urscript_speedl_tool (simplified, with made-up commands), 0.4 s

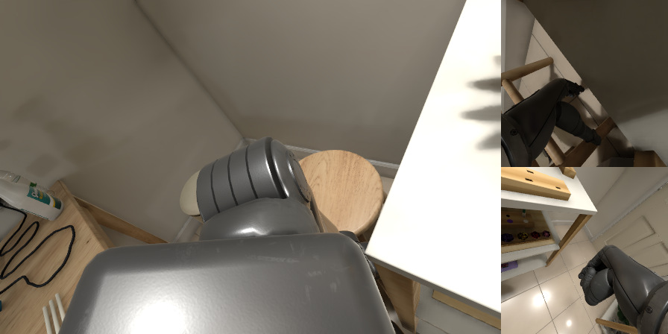R 285 244 -376, 0 100 0, 100 0 1, 0, tips 21 44 80, 17 48 125, 6 43 74, -10 40 66, -22 39 60. L 57 951 216, -60 76 -26, -35 -54 -77, 96, tips 15 12 123, 21 -104 125, 4 -105 125, -12 -106 122, -28 -105 102. Base. Head 86 49. Camera 1034, -37 68 63, 88 48 0

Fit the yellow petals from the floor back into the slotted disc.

right: speedl(in_tool([0.000, 0.000, 0.000, 0.00, 0.00, 0.00]), a=5)
right: rq_move(255)
right: set_thumb([0.000, 0.000, 0.000])
right: set_index([0.000, 0.000, 0.000])
right: set_middle([0.000, 0.000, 0.000])
right: set_ring([0.000, 0.000, 0.000])
right: set_little([0.000, 0.000, 0.000])
left: speedl(in_tool([0.000, 0.000, 0.000, 0.00, 0.00, 0.00]), a=5)
left: rq_move(65)
left: set_thumb([0.000, 0.000, 0.000])
left: set_index([-0.010, 0.000, -0.001])
left: set_middle([0.005, 0.141, -0.117])
left: set_ring([0.006, 0.163, -0.133])
left: set_little([0.019, 0.169, -0.093])
set_base([0.000, 0.000, 0.000])
set_head([0.00, 0.00])
